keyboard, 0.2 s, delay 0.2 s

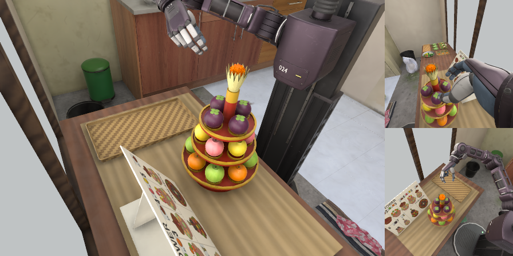R 38 241 575, 67 74 -6, -7 -1 -100, 43, tips 12 12 105, 20 67 105, 5 67 105, -8 34 56, -17 33 50. Base. Camera 659, 4 67 74, 100 -6 0

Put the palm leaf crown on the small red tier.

> a1 x1
